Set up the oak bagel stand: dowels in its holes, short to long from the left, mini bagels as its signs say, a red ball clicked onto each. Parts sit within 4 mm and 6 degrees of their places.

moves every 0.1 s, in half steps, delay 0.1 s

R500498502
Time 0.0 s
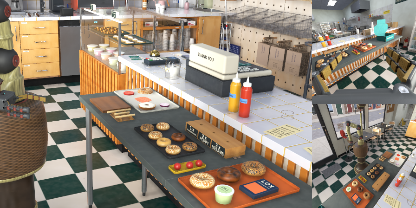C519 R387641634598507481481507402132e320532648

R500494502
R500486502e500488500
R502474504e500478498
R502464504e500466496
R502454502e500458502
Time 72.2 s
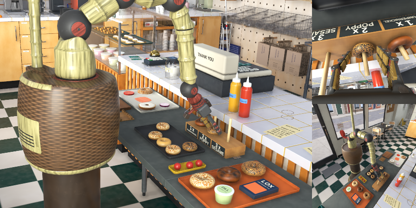C519 R580690715552579532461489591080e517533681

R445434489500496500500
R422432501500492500500
R403450531500484500500
R394474562500480500500
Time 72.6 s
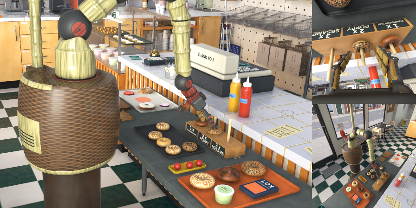C519 R568678714551579534457489590080e511520682

R390496580500476500500
R392506584500476498500
R390516580500474500500
R390522578500474500500
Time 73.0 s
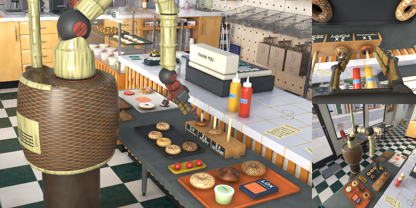C519 R546678730546579541444490582080e501520695

R397528573502476500500
R403530567502478500500
R420528557502480500500
R436524544502484500500
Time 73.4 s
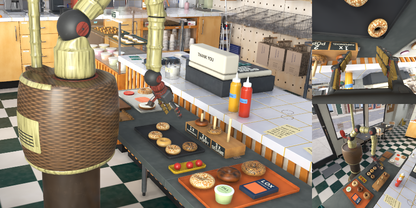C519 R526684745539579548431491572080e492526707

R457516530502490500500
R472508518502494500500
R485502507
Re515506515
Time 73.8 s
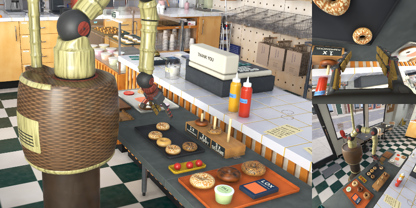C519 R518687751537578551427490568080e489528711

Re517502512
Re515504509
Re510504505
R498498496500498500500
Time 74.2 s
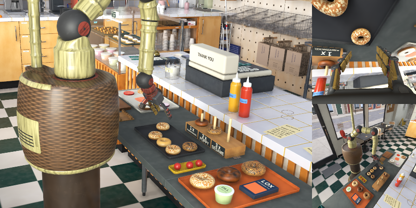C519 R518687751536578551427490567080e490529713

hold
hold
hold
hold
R502496496
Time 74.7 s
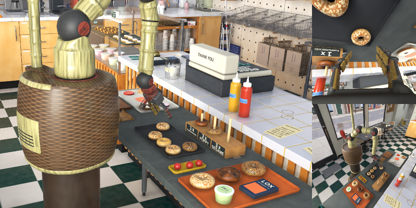C519 R517688751536578551426490567080e490529712

hold
R502496496
hold
hold
hold
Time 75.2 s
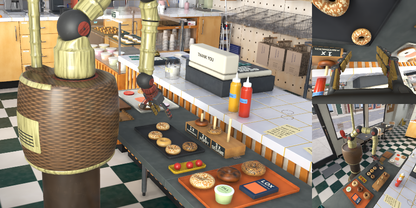C519 R518687751536578551426490567080e490529712

R500522496
R500544496502502500500
R499558494
R498552496
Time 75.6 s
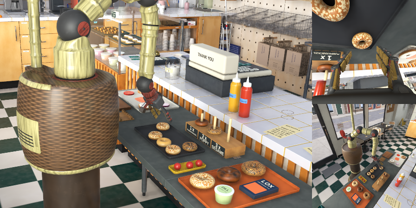C519 R518695751536578551427490567080e492536714

R498542496
R498530496
R500514496
hold
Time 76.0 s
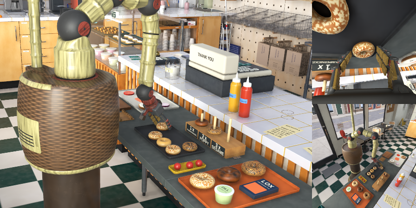C519 R518702750536578551427490567080e492543714

R500496498
R500496498500500502485
Re505500509
R500496498500500500500
hold
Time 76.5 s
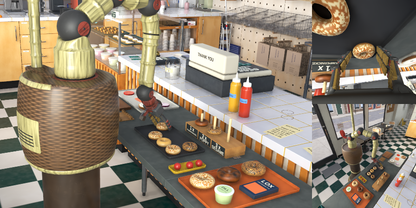C519 R518702750536578551427489567080e493544714

hold
hold
hold
hold
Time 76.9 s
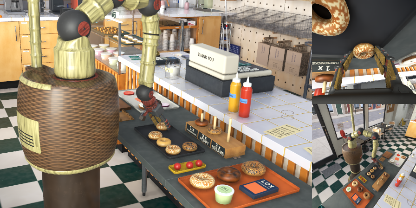C519 R518702750536578551427489567067e493544715

hold
hold
hold
hold
R500470498
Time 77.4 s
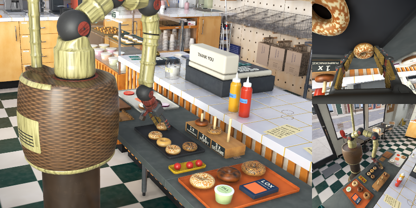C519 R518702750536578551427489567065e493544715

R502442496
R518412484500504500500
R533402465500508500500
R564408442502516500500
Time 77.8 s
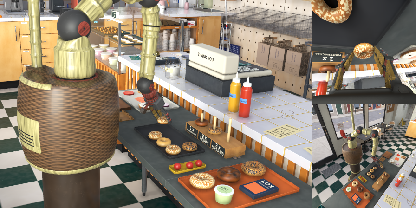C519 R521688747537578550428489569065e493529710

R586428422500522500500
R597442411500524500500
R599444413500524500500
R599446411500526500500
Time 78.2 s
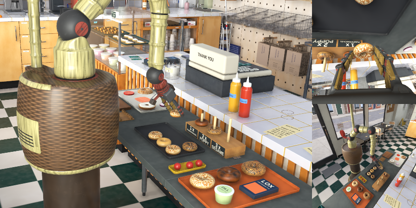C519 R539675731544578545440489579065e500517694

R597444411500526500500
R595444408498526498500
R597444411498526498500
R597446411498526500500
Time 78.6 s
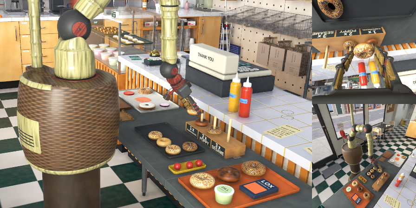C519 R556666715550578537453489587065e504509682

R599446413500526500500
R598454417500524500500
R599462425498522498500
R590476442498518498500
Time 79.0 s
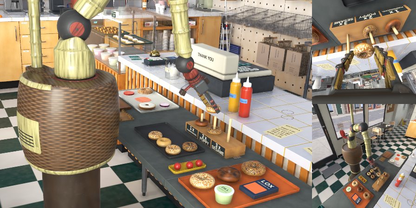C519 R576656697555578529468488594065e507502669

R576488459498512498500
R553498475498508500500
R533500487
R514496495500502498500
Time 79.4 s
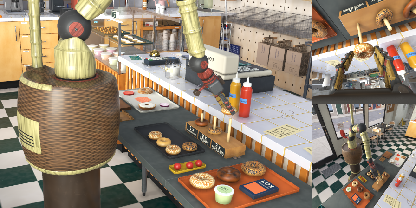C519 R592655689557578523476489596065e511504662

hold
R496496500
hold
hold
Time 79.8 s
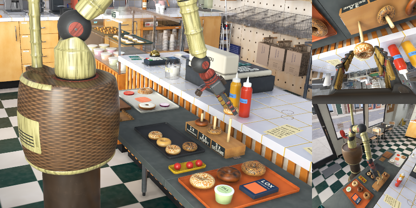C519 R592655689558578523476489596065e512504662

hold
R496496502
R494496503
hold
hold
